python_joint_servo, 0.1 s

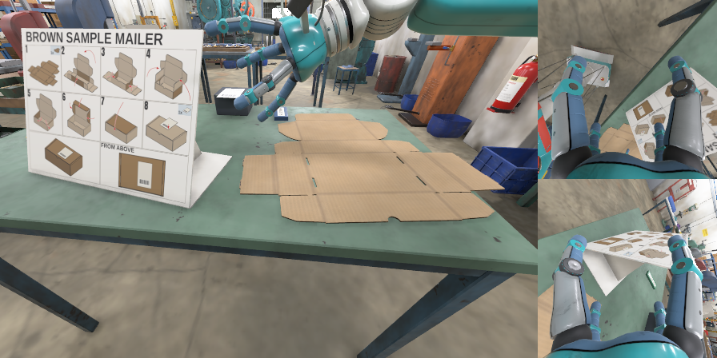R joints 52 57 -55 106 103 -31 45, 496 -93 204, 28 85 -44, 96 -23 18, 126, tips 0 -73 123, 72 0 123, 0 72 123, -72 0 123. L joints 78 86 -52 115 108 -102 -71, 383 353 324, 0 0 -100, 53 85 0, 126, tips 0 73 123, 73 0 123, 0 -73 123, -73 0 123. Torso joints 486. Base. Head -18 38. Camera 158 -27 272, 75 -24 -62, -31 -95 0
right.servo_j([0.903, 0.996, -0.956, 1.857, 1.799, -0.534, 0.790])
right.gripper.move(0.126)
right.move_thumb(0.000, -0.073, 0.123)
right.move_index(0.072, 0.000, 0.123)
right.move_middle(0.000, 0.072, 0.123)
right.move_ring(-0.072, 0.000, 0.123)
left.servo_j([1.355, 1.493, -0.915, 2.002, 1.890, -1.780, -1.247])
left.gripper.move(0.126)
left.move_thumb(0.000, 0.073, 0.123)
left.move_index(0.073, 0.000, 0.123)
left.move_middle(0.000, -0.073, 0.123)
left.move_ring(-0.073, 0.000, 0.123)
torso.move(0.486)
base.move(0.000, 0.000, 0.000)
head.move(-0.315, 0.662)

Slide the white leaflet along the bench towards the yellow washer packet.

right.servo_j([0.850, 0.956, -0.964, 1.855, 1.747, -0.442, 0.775])
right.gripper.move(0.124)
right.move_thumb(0.000, -0.066, 0.123)
right.move_index(0.065, 0.000, 0.123)
right.move_middle(0.000, 0.065, 0.123)
right.move_ring(-0.065, 0.000, 0.123)
